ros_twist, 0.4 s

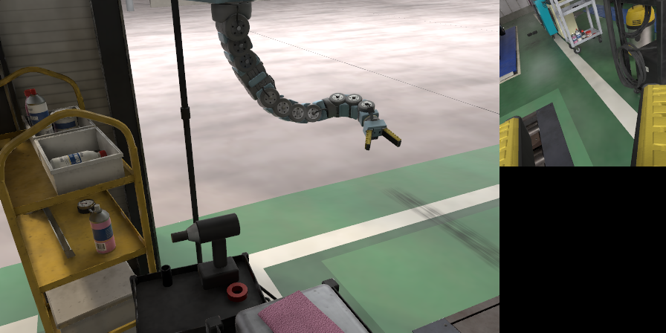R 643 327 944, 83 -48 -30, -51 -86 -6, 92. Base. Camera 1531 -939 1590, -73 52 -44, 59 81 -2

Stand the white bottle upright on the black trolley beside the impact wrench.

twist: {linear: {x: 0.019, y: -0.259, z: 0.035}, angular: {x: 0.37, y: -0.12, z: -0.11}}
gripper: {position: 0.092}
cmd_vel: {linear: {x: 0.000, y: 0.000}, angular: {z: 0.000}}
